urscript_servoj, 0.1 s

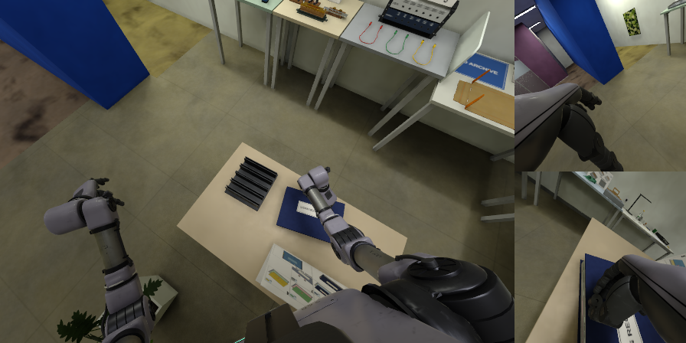R joints 3 10 62 -5 -99 155, 266 -429 832, 0 -1 -100, -93 -37 0, 22, tips 15 26 125, 22 62 126, 5 63 126, -12 43 56, -28 40 50. L joints 14 23 96 10 -68 27, 575 432 1112, 14 -6 -99, -92 -39 -11, 96, tips 15 12 123, 26 -105 124, 5 -106 125, -16 -106 122, -40 -102 103. Torso joints 679. Base. Camera 212 -21 1766, 34 -14 -93, -37 -93 0
servoj([0.0521, 0.1807, 1.0890, -0.0865, -1.7338, 2.7111]) # right
rq_move(197) # right
set_thumb([0.015, 0.026, 0.125]) # right
set_index([0.022, 0.062, 0.126]) # right
set_middle([0.005, 0.063, 0.126]) # right
set_ring([-0.012, 0.043, 0.056]) # right
set_little([-0.028, 0.040, 0.050]) # right
servoj([0.2530, 0.3946, 1.6672, 0.1756, -1.1882, 0.4763]) # left
rq_move(0) # left
set_thumb([0.015, 0.012, 0.123]) # left
set_index([0.026, -0.105, 0.124]) # left
set_middle([0.005, -0.106, 0.125]) # left
set_ring([-0.016, -0.106, 0.122]) # left
set_little([-0.040, -0.102, 0.103]) # left
set_torso([0.679])
set_base([0.000, 0.000, 0.0000])

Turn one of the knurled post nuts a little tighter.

servoj([0.0337, 0.1883, 1.1563, -0.0792, -1.7824, 2.7072]) # right
rq_move(151) # right
set_thumb([0.015, 0.017, 0.124]) # right
set_index([0.023, 0.076, 0.125]) # right
set_middle([0.005, 0.073, 0.125]) # right
set_ring([-0.012, 0.042, 0.061]) # right
set_little([-0.027, 0.038, 0.055]) # right
set_base([0.000, 0.000, -0.0001])
